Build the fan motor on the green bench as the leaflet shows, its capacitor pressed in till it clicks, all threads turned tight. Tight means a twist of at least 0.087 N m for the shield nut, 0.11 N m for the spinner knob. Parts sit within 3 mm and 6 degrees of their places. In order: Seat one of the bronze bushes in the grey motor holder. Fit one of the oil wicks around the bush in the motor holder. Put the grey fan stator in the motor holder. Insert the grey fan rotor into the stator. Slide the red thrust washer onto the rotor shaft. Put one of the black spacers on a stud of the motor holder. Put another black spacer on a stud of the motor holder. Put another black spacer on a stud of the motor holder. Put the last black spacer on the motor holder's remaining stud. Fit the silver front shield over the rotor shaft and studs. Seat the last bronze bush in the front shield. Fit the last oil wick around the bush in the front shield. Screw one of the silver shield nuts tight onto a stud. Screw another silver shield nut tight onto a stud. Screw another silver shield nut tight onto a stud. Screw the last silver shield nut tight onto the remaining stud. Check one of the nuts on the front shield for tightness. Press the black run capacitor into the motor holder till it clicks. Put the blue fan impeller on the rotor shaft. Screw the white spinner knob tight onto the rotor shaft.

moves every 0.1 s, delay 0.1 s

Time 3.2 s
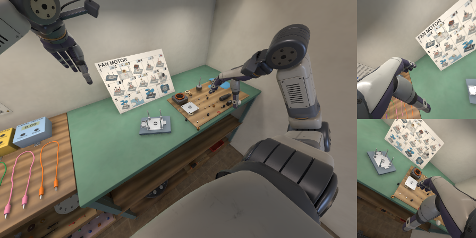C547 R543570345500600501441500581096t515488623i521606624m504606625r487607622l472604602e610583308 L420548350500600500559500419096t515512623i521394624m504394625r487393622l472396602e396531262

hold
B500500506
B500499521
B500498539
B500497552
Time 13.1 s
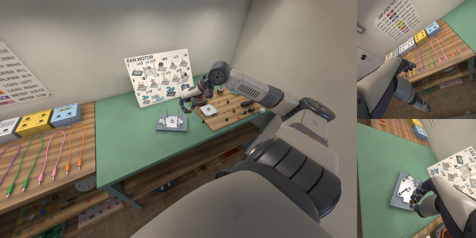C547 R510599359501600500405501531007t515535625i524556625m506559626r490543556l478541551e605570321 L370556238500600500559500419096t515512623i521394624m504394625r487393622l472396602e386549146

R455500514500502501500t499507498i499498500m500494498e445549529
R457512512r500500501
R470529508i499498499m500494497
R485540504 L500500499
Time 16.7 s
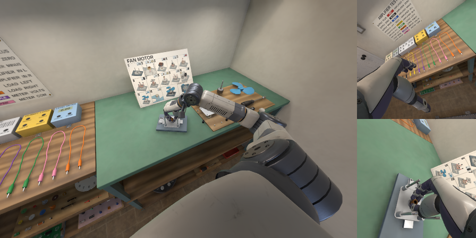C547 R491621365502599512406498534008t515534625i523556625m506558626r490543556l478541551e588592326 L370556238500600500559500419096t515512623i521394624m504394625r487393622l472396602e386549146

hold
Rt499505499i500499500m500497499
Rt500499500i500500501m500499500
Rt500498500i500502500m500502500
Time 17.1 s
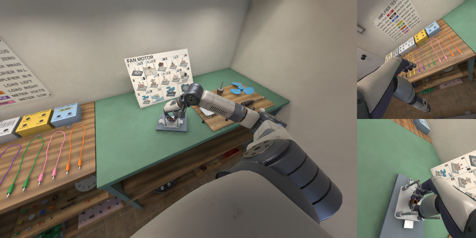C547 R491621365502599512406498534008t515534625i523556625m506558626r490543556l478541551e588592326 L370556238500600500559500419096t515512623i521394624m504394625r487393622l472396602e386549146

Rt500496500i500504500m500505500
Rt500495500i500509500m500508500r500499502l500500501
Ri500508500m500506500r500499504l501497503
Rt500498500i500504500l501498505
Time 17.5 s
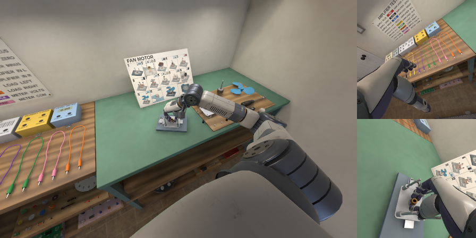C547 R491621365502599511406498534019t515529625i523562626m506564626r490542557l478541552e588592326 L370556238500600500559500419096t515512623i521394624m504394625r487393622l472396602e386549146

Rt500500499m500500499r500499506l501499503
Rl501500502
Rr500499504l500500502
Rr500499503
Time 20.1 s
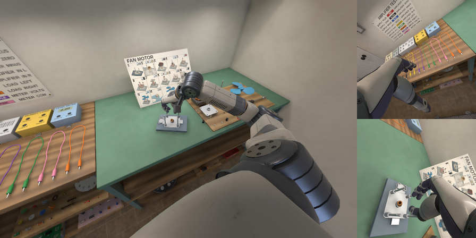C547 R491604364509596525409497542024t515527624i523566626m506566625r490540566l479539559e584588331 L370556238500600500559500419096t515512623i521394624m504394625r487393622l472396602e386549146

R497504495521513493500
R497504495521513493500
R498505496519512493500
R498508497513508495500
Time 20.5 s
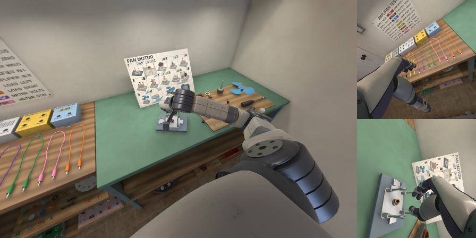C547 R490606363523585547418492556024t515527624i523566626m506566625r490540566l479539559e577594332 L370556238500600500559500419096t515512623i521394624m504394625r487393622l472396602e386549146

R499513499
R500517500
R501517500
R501515500500500500500
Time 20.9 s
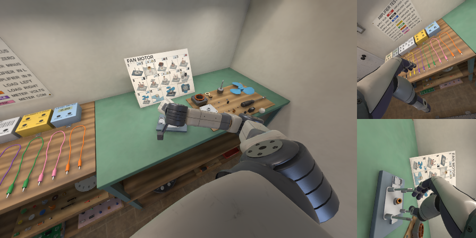C547 R490609363530579554421488561024t515527624i523566626m506566625r490540566l479539559e574598331 L370556238500600500559500419096t515512623i521394624m504394625r487393622l472396602e386549146

R500511500
R500507500
R500504500
hold
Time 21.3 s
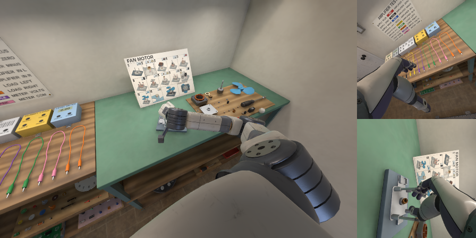C547 R490614363530579554421488561024t515527624i523566626m506566625r490540566l479539559e575599330 L370556238500600500559500419096t515512623i521394624m504394625r487393622l472396602e386549146

hold
hold
R500503500
R499507500
R499512500
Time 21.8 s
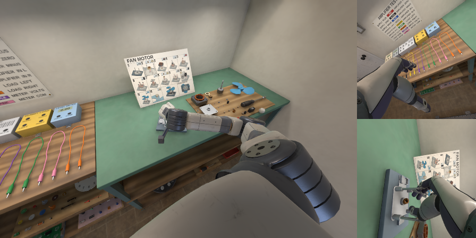C547 R490615363530579554421488561024t515527624i523566626m506566625r490540566l479539559e575599329 L370556238500600500559500419096t515512623i521394624m504394625r487393622l472396602e386549146

R499514500
R500513500
R500510500
R500506501
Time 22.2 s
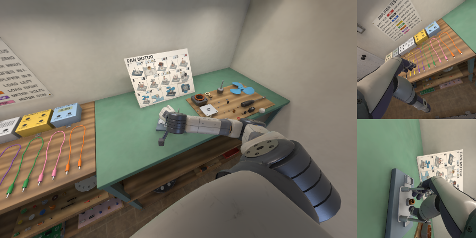C547 R490620363530579554421488561024t515527624i523566626m506566625r490540566l479539559e576601328 L370556238500600500559500419096t515512623i521394624m504394625r487393622l472396602e386549146

R500504501
hold
hold
hold
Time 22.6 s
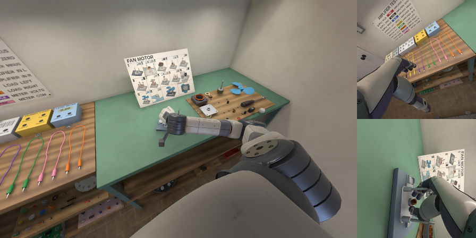C547 R490621363530579554421488561024t515527624i523566626m506566625r490540566l479539559e576601327 L370556238500600500559500419096t515512623i521394624m504394625r487393622l472396602e386549146

Rt500504500i500494500m500496500
hold
Rt500504500m500496500
Rt500504500i500494499m500496500
Ri500494499m500496500
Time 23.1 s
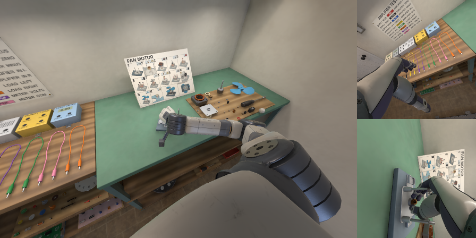C547 R490621363530579554421488561015t515531624i523561626m506562625r490540566l479539559e576601327 L370556238500600500559500419096t515512623i521394624m504394625r487393622l472396602e386549146

Rt500503500i500495500m500496500
Rt500499500i500501500m500495500
Rt500501500i500499500m500499500
Rt500506499i499497499m500499499r500500499l500500499
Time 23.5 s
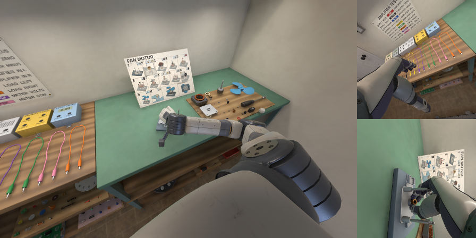C547 R490621363530579554421488561011t515532625i524558626m506558626r490540566l479539559e576601327 L370556238500600500559500419096t515512623i521394624m504394625r487393622l472396602e386549146

Rt501509498i499496499m500499499r500500497l501500497
Rt500506498
Rt500506498m500497498r500500497
Rr500500497l501500498
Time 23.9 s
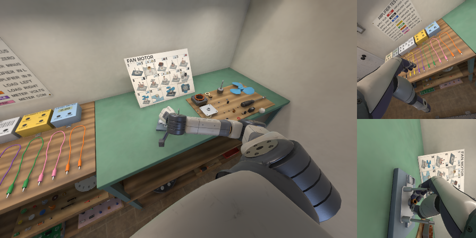C547 R490621363530579554421488561009t515534624i523558626m507559625r490540564l479539557e576601327 L370556238500600500559500419096t515512623i521394624m504394625r487393622l472396602e386549146

Rl500500498
Rr500500497l500500498
hold
Rm499498499r500501498l500501498
R500499500
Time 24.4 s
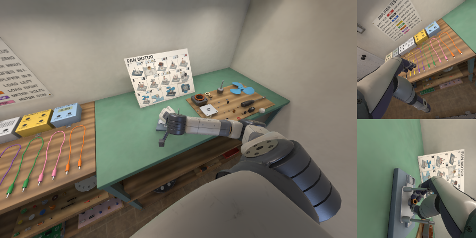C547 R490621363530579554421488561009t515534624i523558626m507558625r490540560l479539554e576601327 L370556238500600500559500419096t515512623i521394624m504394625r487393622l472396602e386549146

R500498500
R500497500t501505498i500496498r500501498l500501499
R500495500
R500494500497499501500
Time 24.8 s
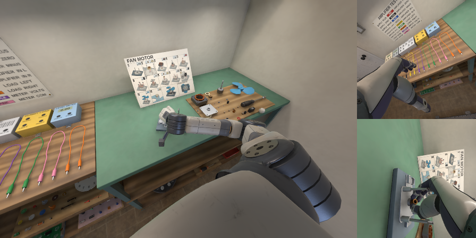C547 R490620363530579554421488561009t515534624i524557625m506558624r490541558l478540553e576601328 L370556238500600500559500419096t515512623i521394624m504394625r487393622l472396602e386549146

R501492501494497502500t501506499r499501499
R502489502489494504500
R502486503486492505500l500501500
R502486504483491506500t501507498i499496499m500497499
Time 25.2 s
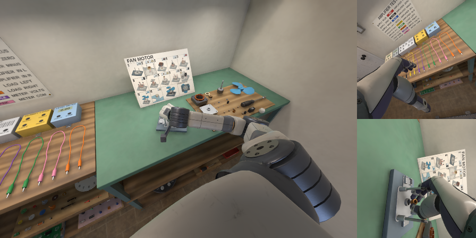C547 R490617363525584548419491558009t515534624i524557625m506558624r490542557l478541552e578598328 L370556238500600500559500419096t515512623i521394624m504394625r487393622l472396602e386549146

R502488504482490506500t502508498r500501499l500501499
R503492505481490507500i498495499
R503497504480490507500m500496499
R503503504481490507500t501508498i499494498
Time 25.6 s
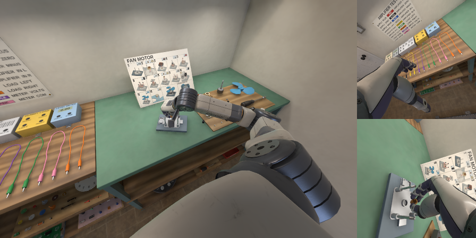C547 R491614364513595529412497548008t515535624i524557625m506558625r490543557l478542551e585591330 L370556238500600500559500419096t515512623i521394624m504394625r487393622l472396602e386549146

R502506504482491506500
R501507504485492506500
R501507504487493505500
R501506503490495504500
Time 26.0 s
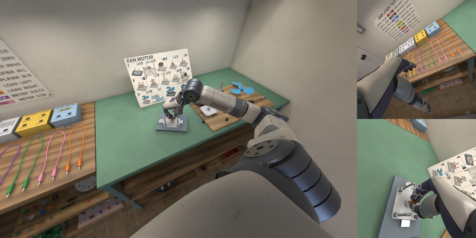C547 R491616364503600508407500538008t515534624i524556625m506558625r490543556l478542551e588587329 L370556238500600500559500419096t515512623i521394624m504394625r487393622l472396602e386549146

R501505502493496503500
hold
R500502500
hold
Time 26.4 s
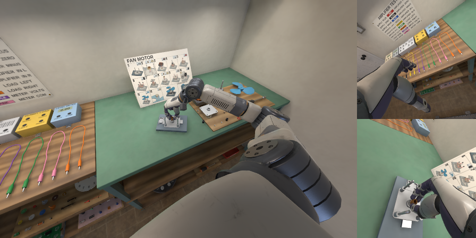C547 R491618365500600500406499533008t515534624i524556625m506558625r490543556l478542551e589587329 L370556238500600500559500419096t515512623i521394624m504394625r487393622l472396602e386549146

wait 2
R500501500500500499500
R500502500501500499500
R500503499502500498500
R500504499502500498500
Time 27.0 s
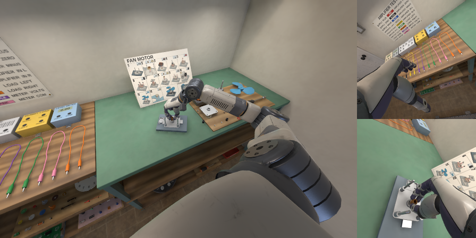C547 R491618365500600501406500533008t515534624i524556625m506558625r490543556l478542551e589587329 L370556238500600500559500419096t515512623i521394624m504394625r487393622l472396602e386549146

R500504499502500498500
R500504500
hold
R500502499
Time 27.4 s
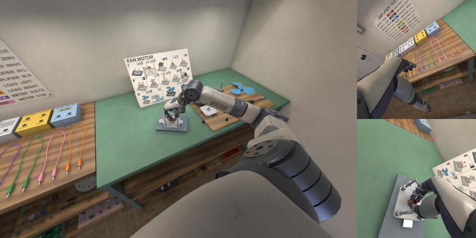C547 R491620365503600503406501533008t515534624i524556625m506558625r490543556l478542551e589587329 L370556238500600500559500419096t515512623i521394624m504394625r487393622l472396602e386549146

R500501500
R500501500
R500501500
R500502500
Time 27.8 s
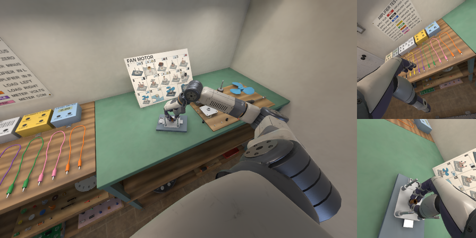C547 R491620365503600503406501533008t515534624i524556625m506558625r490543556l478542551e589588329 L370556238500600500559500419096t515512623i521394624m504394625r487393622l472396602e386549146

hold
hold
hold
hold
R500502500
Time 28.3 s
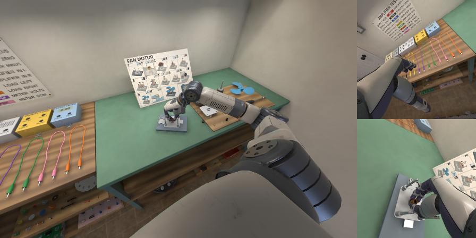C547 R491621365503600504406501533008t515535624i524556625m506558625r490543556l478542551e589588329 L370556238500600500559500419096t515512623i521394624m504394625r487393622l472396602e386549146

hold
R500503500
R501503500
R501503500
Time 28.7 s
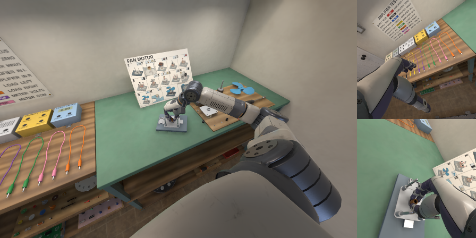C547 R491621365502600504406501533007t515535624i524556625m506558625r490543556l478542551e589588329 L370556238500600500559500419096t515512623i521394624m504394625r487393622l472396602e386549146

R501503500
hold
hold
R500502500
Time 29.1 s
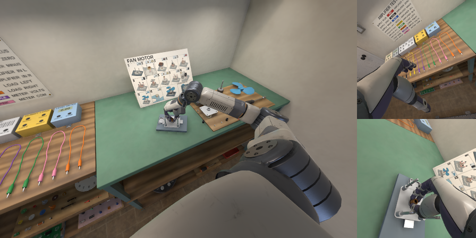C547 R491621365502600504406501533007t515535624i524556625m506558625r490543556l478542551e589588328 L370556238500600500559500419096t515512623i521394624m504394625r487393622l472396602e386549146

R500501500
hold
R500501500
hold
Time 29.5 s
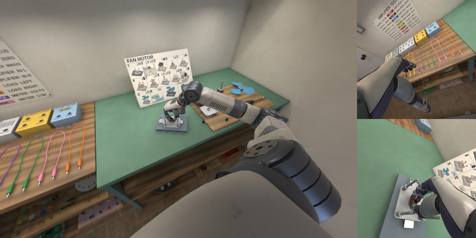C547 R491621365502600504406501533007t515535624i524556625m506558625r490543556l478542551e589588329 L370556238500600500559500419096t515512623i521394624m504394625r487393622l472396602e386549146

R499501501
hold
hold
R500500500501500500500
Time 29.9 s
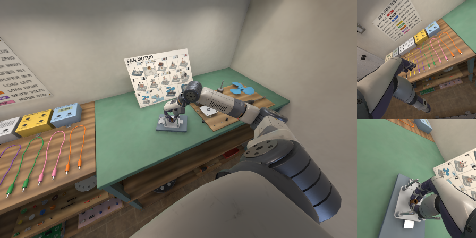C547 R491621365503600503406501533007t515535624i524556625m506558625r490543556l478542551e588588329 L370556238500600500559500419096t515512623i521394624m504394625r487393622l472396602e386549146

hold
hold
hold
R500501500500500501500
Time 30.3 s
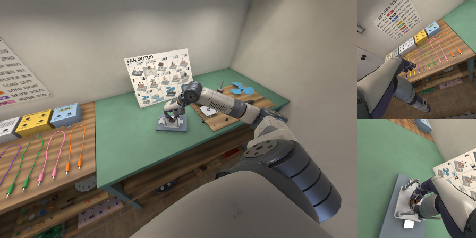C547 R491621365503600504406501533007t515535624i524556625m506558625r490543556l478542551e588588329 L370556238500600500559500419096t515512623i521394624m504394625r487393622l472396602e386549146

R500501500501500502500
R501501500502500503500
R501500500502500504500
R501501499502500504500
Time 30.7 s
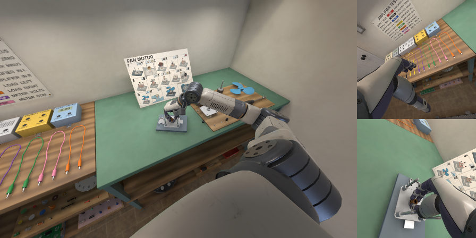C547 R491621365501600505406499533008t515534624i524556625m506558625r490543556l478542551e590588328 L370556238500600500559500419096t515512623i521394624m504394625r487393622l472396602e386549146

R501501499501500503500
R501501500501500502500
hold
hold
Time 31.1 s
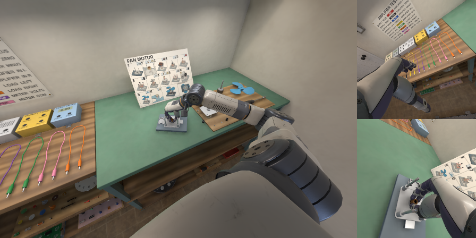C547 R491621365496600507406494533007t515534624i524556625m506558625r490543556l478542551e592587326 L370556238500600500559500419096t515512623i521394624m504394625r487393622l472396602e386549146

R500500500
hold
Rt500504498i499498499m500498499
Rt500499500i500499500m500499500
Rt500498500i500502500m500502500
Rt500496500i500504500m500505500
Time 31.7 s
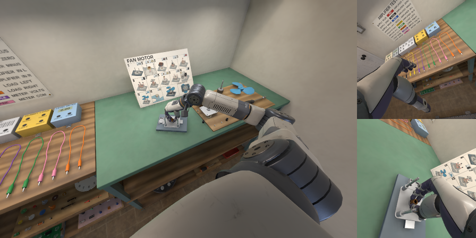C547 R491621365496600507406494533009t515533624i524556625m506558625r490543556l478542551e592587326 L370556238500600500559500419096t515512623i521394624m504394625r487393622l472396602e386549146

Rt500495500i500508500m500507500r500499502l500499501
Ri500508500r500498504l501498505
Rt500498500i500505500r500499504l500499503
Rr501497504l501499505
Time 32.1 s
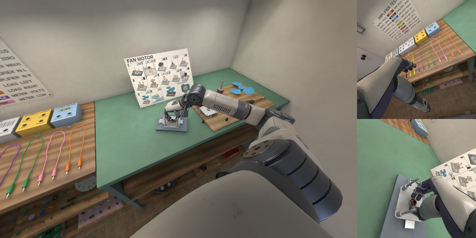C547 R491621365496600507406494533020t515529624i524563625m506564625r490542558l478541553e592587326 L370556238500600500559500419096t515512623i521394624m504394625r487393622l472396602e386549146

Rt500501500r501498504l501499504
Rm501500500
R500499500r500500502l500499502
R500496500r499500502l500500501
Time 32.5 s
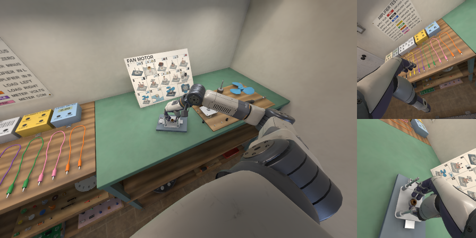C547 R491621365496600507406494533021t515529624i524565625m506565625r491539563l479539558e592587326 L370556238500600500559500419096t515512623i521394624m504394625r487393622l472396602e386549146

R500490500l500500501
R500484500r500501501
R500476500r500501501
R500469500
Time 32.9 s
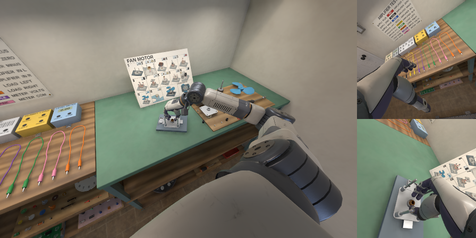C547 R491618365496600507406494533021t515529624i524565625m507565625r490539565l479539559e592586327 L370556238500600500559500419096t515512623i521394624m504394625r487393622l472396602e386549146

R500468500
R500473500
R500481500
R500488500
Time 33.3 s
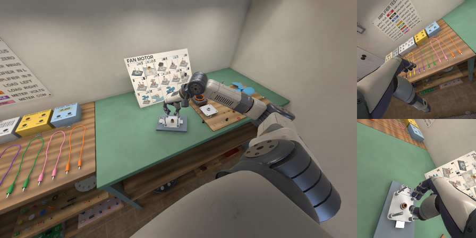C547 R491607365496600508406494533021t515529624i524565625m507565625r490540566l479539559e591583329 L370556238500600500559500419096t515512623i521394624m504394625r487393622l472396602e386549146

R500494500
hold
hold
hold
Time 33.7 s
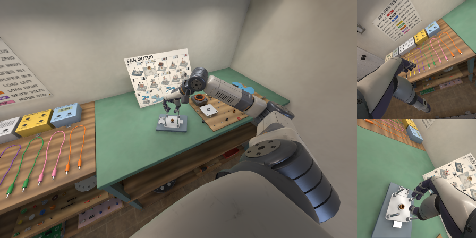C547 R491604365496600508406494533021t515529624i524565625m507565625r490540566l479539559e591582330 L370556238500600500559500419096t515512623i521394624m504394625r487393622l472396602e386549146

R501496501500501500500t500493500i500507500m500506500
R502493503500502500500t500488500i500511500m500511500
R507489508500506500500
R514490515499511499500
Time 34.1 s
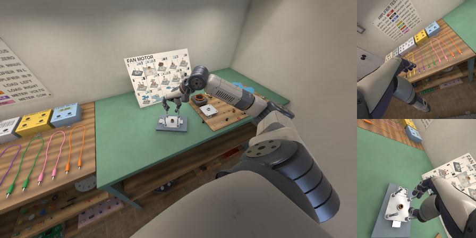C547 R492602365496600508406494535036t515521624i524573625m507573625r490540566l479539559e590582330 L370556238500600500559500419096t515512623i521394624m504394625r487393622l472396602e386549146

R524491527499518499500
R532494536499524500500
R539498545499529500500
R543501549499532500500
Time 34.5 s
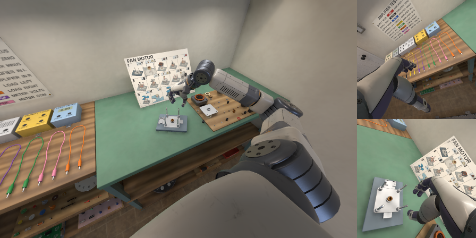C547 R501599376498600507418495557044t515517624i524576625m507576625r490540566l479539559e594578329 L370556238500600500559500419096t515512623i521394624m504394625r487393622l472396602e386549146

R545503551499534499500
R546505551499535499500
R546506552499535500500
R546507552499534500500
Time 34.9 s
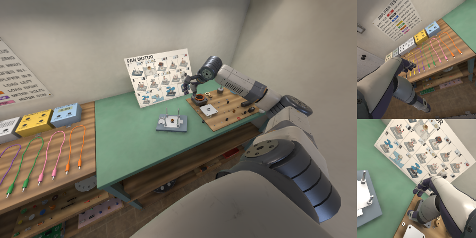C547 R518601395501600504450497587044t515517624i524576625m507576625r490540566l479539559e598574328 L370556238500600500559500419096t515512623i521394624m504394625r487393622l472396602e386549146

R545508551499534500500
R545510551499534500500
R545513551499534501500
R544516551499534501500
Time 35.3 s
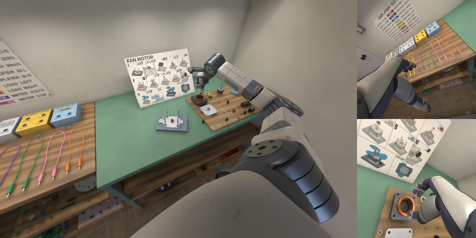C547 R536604414501600502492498600044t515517624i524576625m507576625r490540566l479539559e594576330 L370556238500600500559500419096t515512623i521394624m504394625r487393622l472396602e386549146

R541521547499532500500
R536525541500528500500
R526528529500521500500
R516526518500513500500
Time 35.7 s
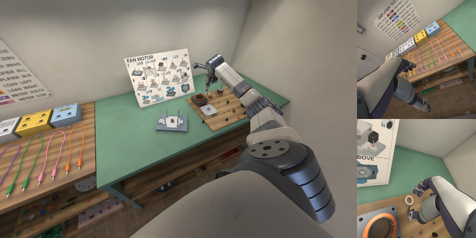C547 R551612431500600500532500595044t515517624i524576625m507576625r490540566l479539559e584581335 L370556238500600500559500419096t515512623i521394624m504394625r487393622l472396602e386549146

R507521509500507499500
R502516504501504499500
R500510501
R500506500
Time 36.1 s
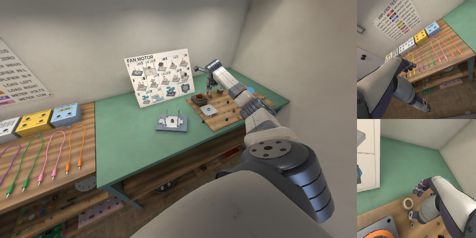C547 R554619434500600500541500591044t515517624i524576625m507576625r490540566l479539559e579583337 L370556238500600500559500419096t515512623i521394624m504394625r487393622l472396602e386549146

R500502501
hold
hold
hold
R498504500
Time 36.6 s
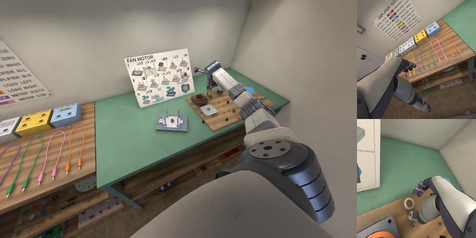C547 R554620435500600500541500591044t515517624i524576625m507576625r490540566l479539559e579584337 L370556238500600500559500419096t515512623i521394624m504394625r487393622l472396602e386549146

R497508500
R497513500e499502500
R499514500
R500512500
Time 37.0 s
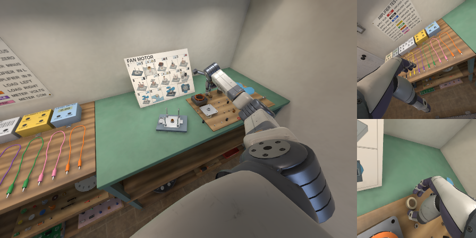C547 R553623435500600500541500591044t515517624i524576625m507576625r490540566l479539559e578585337 L370556238500600500559500419096t515512623i521394624m504394625r487393622l472396602e386549146

R500509500
R500506500
R500504500
hold
